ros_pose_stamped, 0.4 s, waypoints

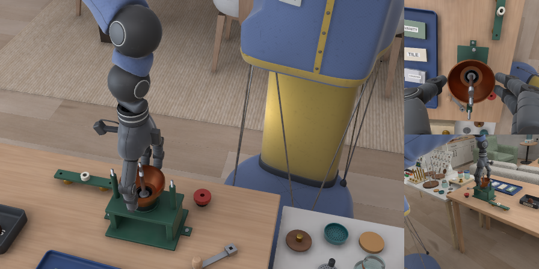R 739 -189 152, 0 0 -100, -98 -18 0, 103, tips 0 -66 177, 15 60 178, -15 60 178. Camera 1332 227 925, -68 -31 -67, -41 91 0
pose: {position: {x: 0.7389, y: -0.1889, z: 0.1516}, orientation: {x: -0.768, y: 0.640, z: 0.002, w: 0.001}}
gripper: {position: 0.1030}
thumb: {thumb_x: 0.0000, thumb_y: -0.0656, thumb_z: 0.1766}
index: {index_x: 0.0152, index_y: 0.0600, index_z: 0.1783}
middle: {middle_x: -0.0152, middle_y: 0.0600, middle_z: 0.1784}

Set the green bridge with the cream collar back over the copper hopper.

pose: {position: {x: 0.7383, y: -0.1887, z: 0.1564}, orientation: {x: -0.765, y: 0.644, z: 0.002, w: 0.001}}
gripper: {position: 0.1127}
thumb: {thumb_x: 0.0000, thumb_y: -0.0684, thumb_z: 0.1766}
index: {index_x: 0.0152, index_y: 0.0658, index_z: 0.1782}
middle: {middle_x: -0.0152, middle_y: 0.0666, middle_z: 0.1783}
